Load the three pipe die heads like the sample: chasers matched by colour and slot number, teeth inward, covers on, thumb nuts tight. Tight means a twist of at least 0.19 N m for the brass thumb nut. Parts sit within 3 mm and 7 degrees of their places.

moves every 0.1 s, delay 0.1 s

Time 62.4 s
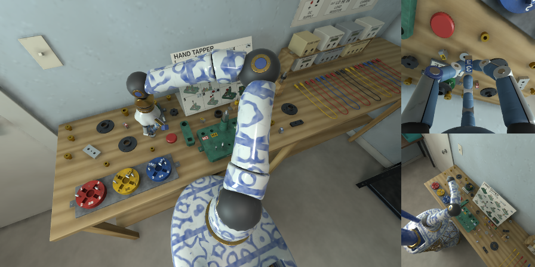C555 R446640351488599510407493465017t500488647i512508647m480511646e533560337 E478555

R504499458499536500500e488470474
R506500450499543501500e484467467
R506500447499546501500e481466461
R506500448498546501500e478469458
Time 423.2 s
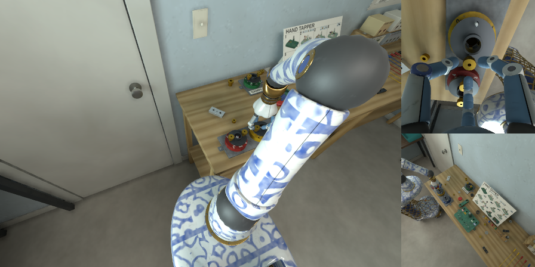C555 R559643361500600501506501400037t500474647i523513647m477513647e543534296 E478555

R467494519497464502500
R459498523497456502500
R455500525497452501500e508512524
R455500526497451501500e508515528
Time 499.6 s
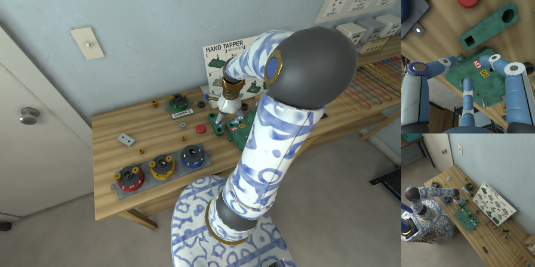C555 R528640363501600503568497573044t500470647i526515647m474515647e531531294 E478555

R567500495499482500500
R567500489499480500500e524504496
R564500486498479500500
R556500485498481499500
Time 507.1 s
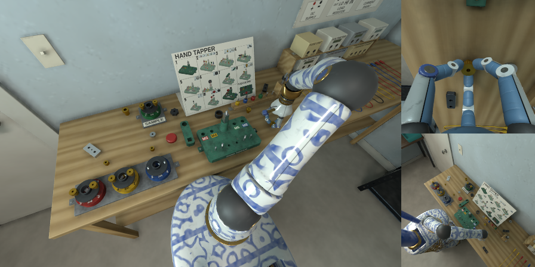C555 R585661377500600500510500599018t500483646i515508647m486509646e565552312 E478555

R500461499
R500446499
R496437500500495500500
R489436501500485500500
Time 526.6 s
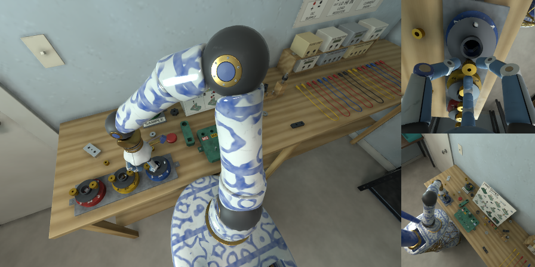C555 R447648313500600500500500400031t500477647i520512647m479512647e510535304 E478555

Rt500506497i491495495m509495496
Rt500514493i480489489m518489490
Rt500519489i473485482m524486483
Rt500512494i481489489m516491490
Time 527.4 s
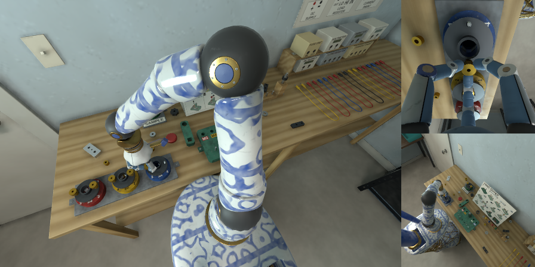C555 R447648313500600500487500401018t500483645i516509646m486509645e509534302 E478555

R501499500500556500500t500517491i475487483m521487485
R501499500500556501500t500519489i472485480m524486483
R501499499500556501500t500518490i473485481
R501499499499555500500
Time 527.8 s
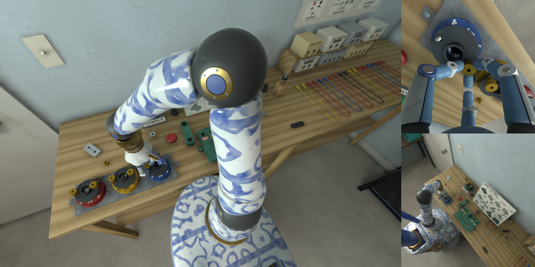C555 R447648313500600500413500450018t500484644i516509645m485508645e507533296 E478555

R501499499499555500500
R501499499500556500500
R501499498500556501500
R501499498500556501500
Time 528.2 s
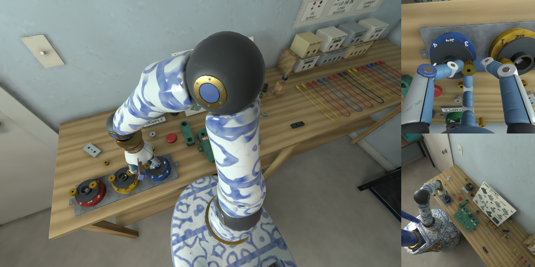C555 R447648313500600500404500529018t500484644i516509645m485508645e505532292 E478555

R500498498500556500500
R500498498500556500500
R500499498500556501500
R499499498500555501500
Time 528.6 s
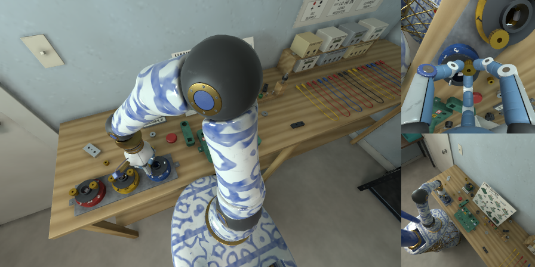C555 R447648313500600500457500590018t500484644i516509645m485509645e504532289 E478555

R499498498499555501500
R499498498500556501500
R499499498500556501500
R498499499500556500500
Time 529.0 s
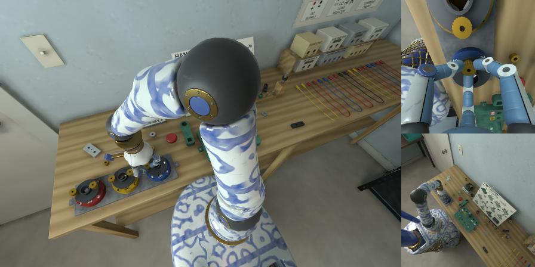C555 R447648312500600500527500596018t500484644i516509645m486509645e503531287 E478555

R498498499500556500500
R498498499500556501500t500517491i473486482m523486484
R498499500500556501500
R498499500500555501500
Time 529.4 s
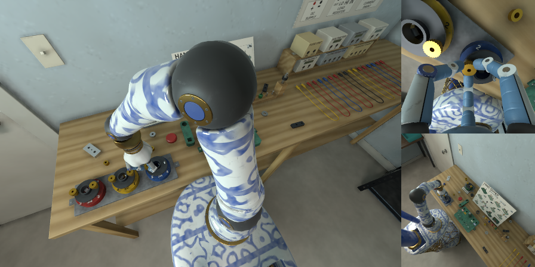C555 R447648312500600500589499545018t500484644i516509646m486509645e502531286 E478555

R499498500500543501500
R499498500500522500500t500515492i474486483m522486485
hold
Ri475487483m521487486
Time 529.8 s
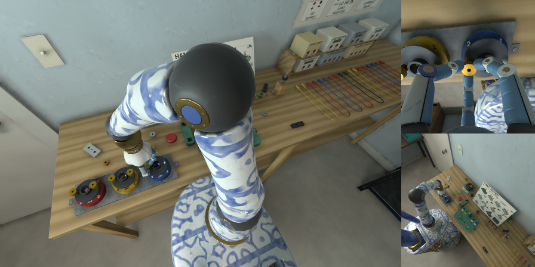C555 R446648313500600500597500477018t500484645i516509646m486509645e501531285 E478555

hold
Rt500508496i487493493m511493494
Rt500499500i500499500m501500500
R499497499500497501500i501500500m499500500
R499497499500495501500t500498500i501500500m499500500
R500498500500491500500t500498500i500500499m498500499
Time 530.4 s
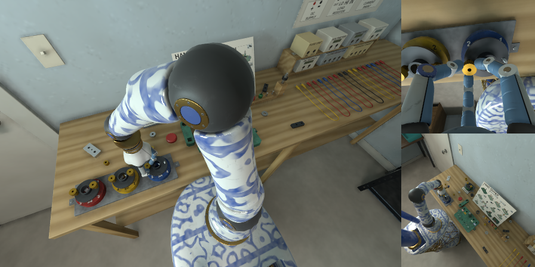C555 R446648313500600500597500477022t500483645i518511647m485510645e501531285 E478555

R500499500500485500500t500497500i501500499m498501500
R500500500500472500500t500497500i501501499m498502500
R500500499500456499500
R501500499501446499500m499501500
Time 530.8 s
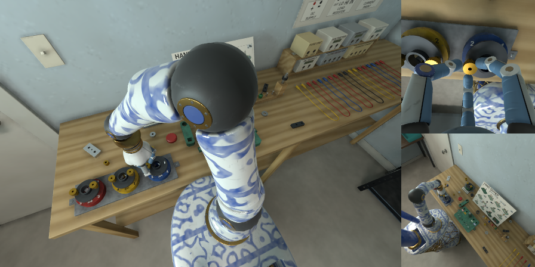C555 R446647313500600500600500501026t500480645i520512646m483510645e502531285 E478555

R501500499500442500500t500498500i502501500m498501500
R502499499500441500500t500497501m497501501
R501499500500442499500t500497501e504500506
R501500500500442499500t500497501m497501501
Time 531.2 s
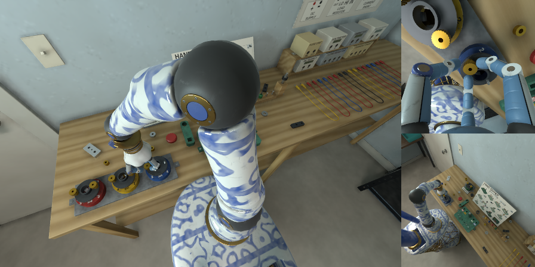C555 R447647312500600500567500575030t500478645i521512646m481512645e503531286 E478555

R501500501500442500500t500498501i501500501
R501500501500442500500
R501500501500442500500
R501500501500442499500
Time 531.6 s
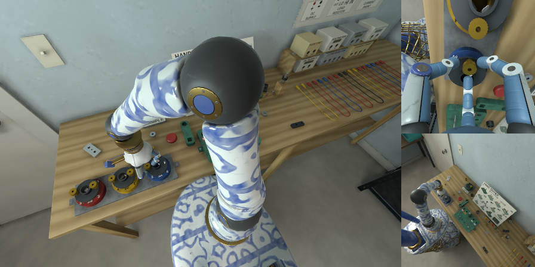C555 R447647312500600500487500599035t500475646i522513647m478512646e504531288 E478555

R501500501501441499500
R500500501500441499500
R500500501500442499500
R500500501500442500500
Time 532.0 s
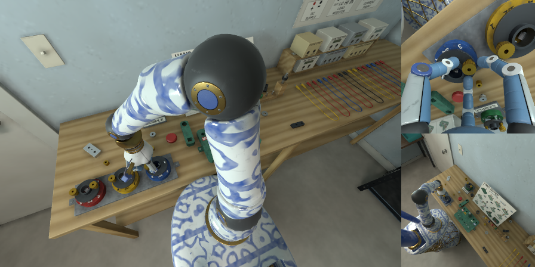C555 R447648313500600500416500554035t500475646i523513647m478513646e505532290 E478555

R500499501500442500500e505501509
R500499501500442499500
R499500501500442499500
R499500500501442500500
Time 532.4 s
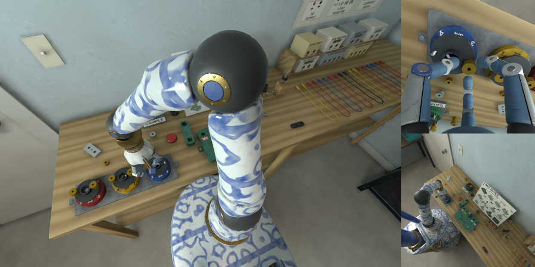C555 R447647313500600500404500472035t500475646i523513647m478513646e506532294 E478555

R499500500501442500500
R499500500500442499500
R499501501500442499500e506506518
R500501500500455500500
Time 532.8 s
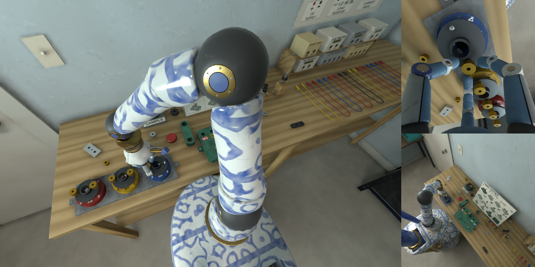C555 R447648313500600500459500409035t500475646i523513647m478513646e508533298 E478555

R500501500500477500500
hold
hold
hold
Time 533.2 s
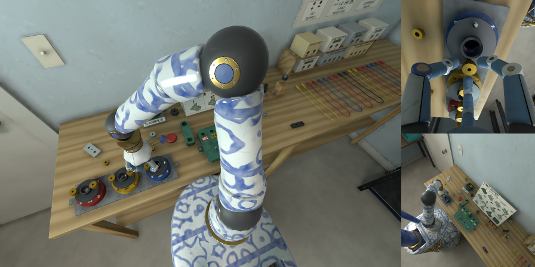C555 R447648313500600500500500400035t500475646i523513647m478513646e509535302 E478555

Rt500505500i495497499m503498500
Ri495497499
Ri495498500m504498500
Rt500503500i497498500m504498500
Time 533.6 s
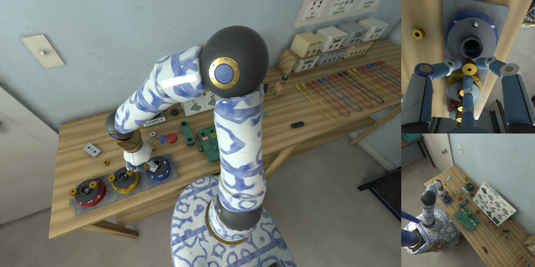C555 R447648313500600500499500400028t500479646i519511646m480511646e509535302 E478555

Rt500503499i496498499m503498499
Rt500510495i486492492m513493493
Rt500517491i477487486m521488487
Rt500514493i479488487m518490489
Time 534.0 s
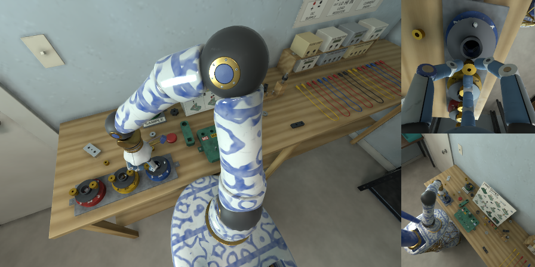C555 R447648313500600500499500400021t500482645i518510646m484509645e509534302 E478555

R500499500500512501500t500509496i484491491m512493493
R501499500500534501500t500509496i483491491m513494493
R501499500500550500500m513493493
R501499500500556500500t500511495i482492490m514492492
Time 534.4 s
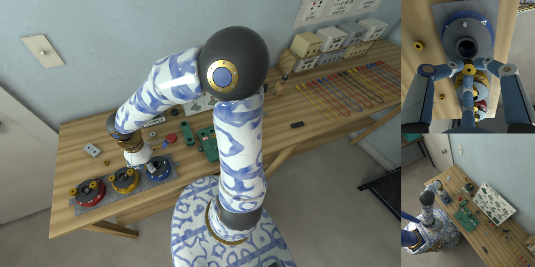C555 R447648313500600500468500405019t500483645i517508646m485509644e509534300 E478555

R501499500500556501500t500513493i480491488m516490490
R501499499499555501500t500514493i478490487m517489489
R501499499499556501500t500515492i477489486m518488488
R501499499500556500500
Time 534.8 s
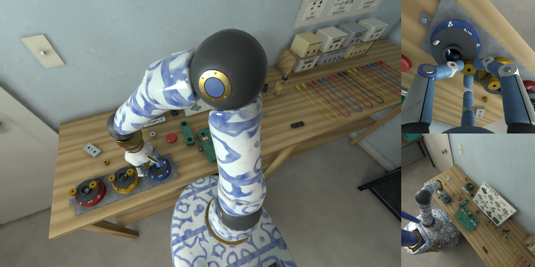C555 R447648313500600500413500450019t500484645i517509645m485509644e507532295 E478555

R501499499500556500500
R501499499499556501500
R501499498499556501500
R500499498500555500500
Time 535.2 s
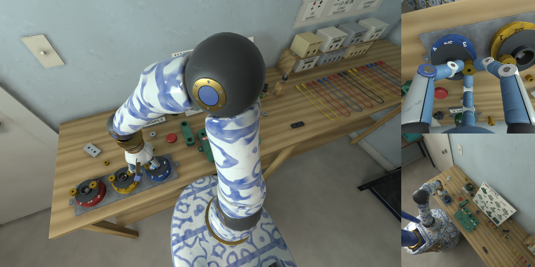C555 R447648313500600500409500540018t500484644i516509645m485509644e505532291 E478555

R500499498500555500500
R500499498500556501500
R500499498500556501500
R499498498500556501500
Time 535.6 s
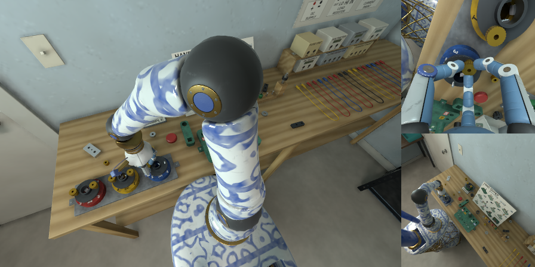C555 R447648312500600500467500595018t500484644i516509645m485509644e504531289 E478555

R499498499500556500500
R499499499499555501500
R499499499500555501500
R499498499500556501500
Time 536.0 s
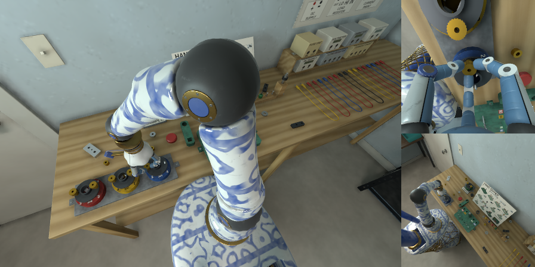C555 R447648312500600500538500593018t500484644i516509645m486510644e503531287 E478555

R498498499500556500500t500514493i477491486m517486488
R498499500500556500500
R499499500500556501500
R499498500500556501500t500512493i476494486m515483488
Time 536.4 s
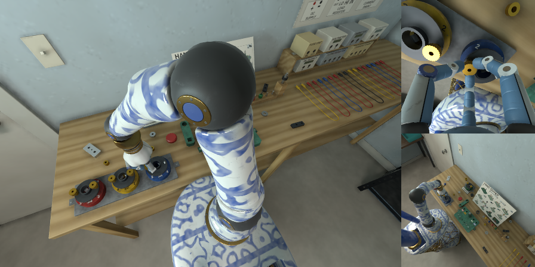C555 R446648312500600500594500535018t500485644i517507645m487511644e501531286 E478555

R499499500500543500500
R499499500500522500500i474497487m512481489
hold
Rt500514493i472498486m513478488
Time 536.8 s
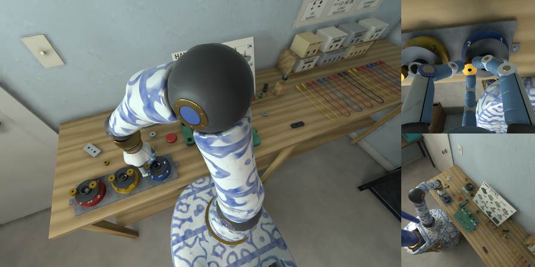C555 R446648313500600500597500476019t500485644i518505645m488513644e501531285 E478555

Ri471498485m514477487
Rt500507496i485496493m509490494
Rt500500499i500499500m501500500
Rt500499500i501500500m499500500
Rt500498500i501502500m498500500
R500499500t500498500i501502500m497500500
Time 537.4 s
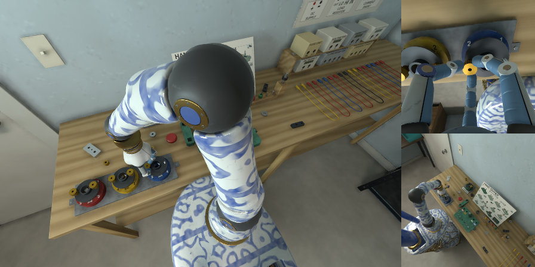C555 R446648313500600500597500475022t500483644i521505646m488515645e501531285 E478555

Rt500497500m497500500
Rt500497500i502502499m497501499
Rm498500500
Ri501501500
Rt500497501i500503501m496499501
Rt500496502i500504502m495499502
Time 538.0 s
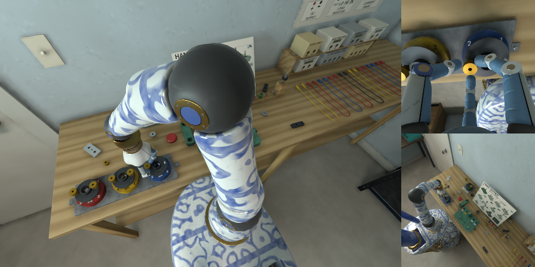C555 R446648313500600500597500475029t500479644i523507645m484515644e501531285 E478555

Rt500496502i500504501m495499502
Rt500497501i500503500
Ri500502500m498499501
Rt500498500
R502493502500499500500t500495500i503503500m495501500
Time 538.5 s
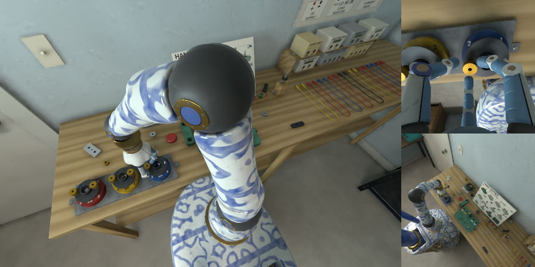C555 R446648313500600500597500475035t500475646i523512646m479514646e501531285 E478555

R504480506500497500500m496502500
R509466514500492500500i503502500
R515456523500487500500
R523455534500482499500
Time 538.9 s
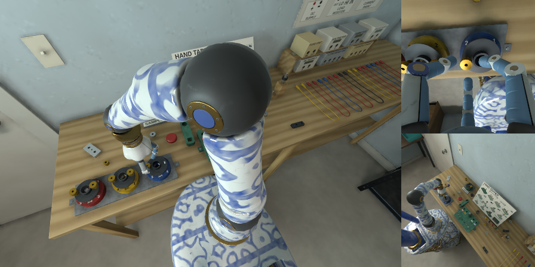C555 R448640316500600500598500481043t500470646i525515646m474515647e506530282 E478555

R530462544500477499500
R536475551500474499500
R540487553500473499500
R543494552500474499500
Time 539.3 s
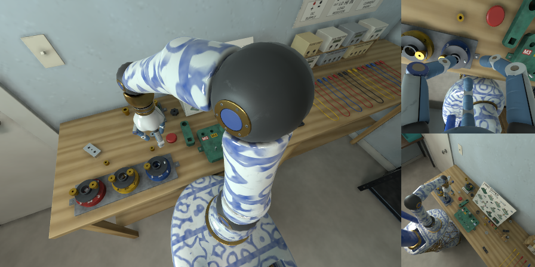C555 R457625330499600500600501508044t500470646i526515646m474515647e513529280 E478555

R546498551501474499500
R549500549501474499500
R550500547501474499500
R552500544501474499500
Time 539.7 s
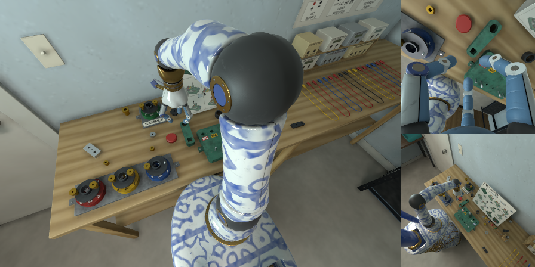C555 R478623355499600499587501550044t500470646i526515646m474515647e513530287 E478555

R555500541501474499500
R557500539501473499500
R558501537501472499500
R559501534501472499500
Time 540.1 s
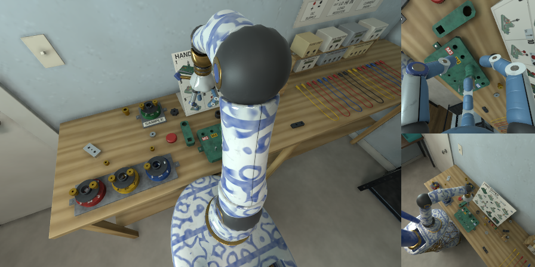C555 R501623373499600499562501579044t500470646i526515646m474515647e514532298 E478555

R560500531501471499500e518510526
R561501529501469499500
R563503527500467499500
R561511524500467499500
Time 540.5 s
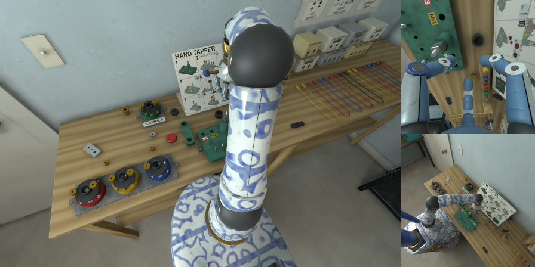C555 R526623387499600500523500597044t500470646i526515646m474515647e521537309 E478555

R557523522501467499500
R549537518501471499500
R538548514501476499500
R525548510501483499500
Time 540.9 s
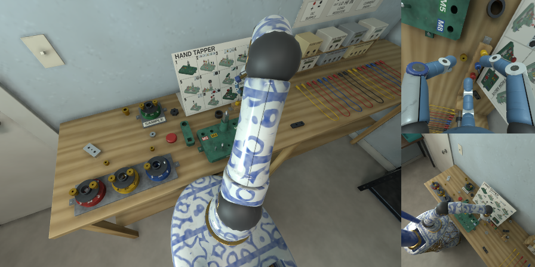C555 R551632397499600499476501597044t500470646i526515646m474515647e532545322 E478555

R514540506501490499500
R506526503501495499500
R501512501
hold
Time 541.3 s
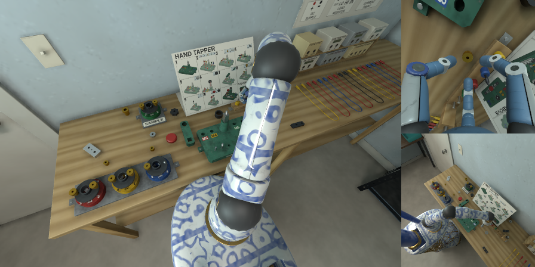C555 R559649400500600500460500592044t500470646i526515646m474515647e537552329 E478555

hold
R500499500500500500500
hold
hold
R501507500
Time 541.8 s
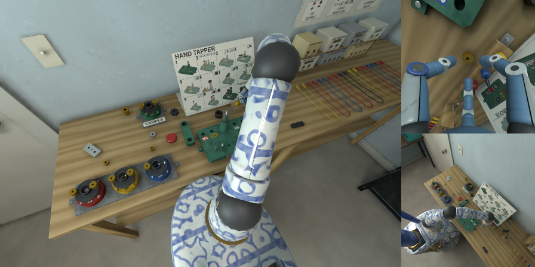C555 R559650400500600500459500591044t500470646i526515646m474515647e537552329 E478555

R502514500
R502517501
R501517500
R500516500
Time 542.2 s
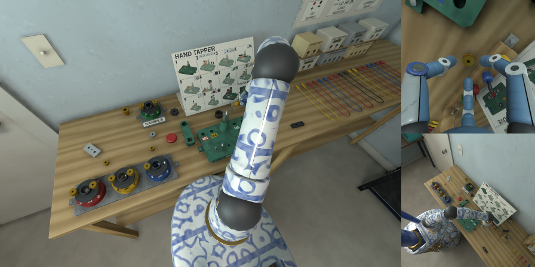C555 R559655400500600500459500591044t500470646i526515646m474515647e538554331 E478555

R500513500
R500509500
R500506500
R500503500
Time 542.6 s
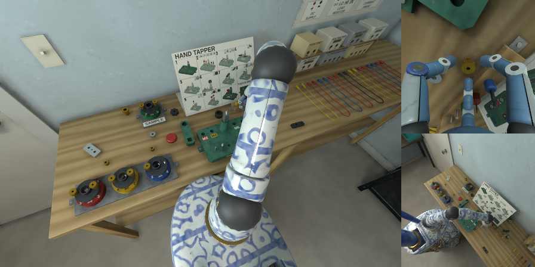C555 R559660400500600500459500591044t500470646i526515646m474515647e539557333 E478555

R500501500
hold
hold
Rt500504500i496498500m505497500
hold
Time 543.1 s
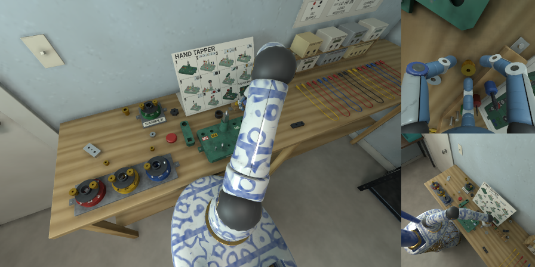C555 R559661400500600500459500591044t500470646i526515646m474515647e539557333 E478555

Ri496498500
Rt500504500i496498500m505497500
Rt500504500i496498500m505497500
Ri496498500
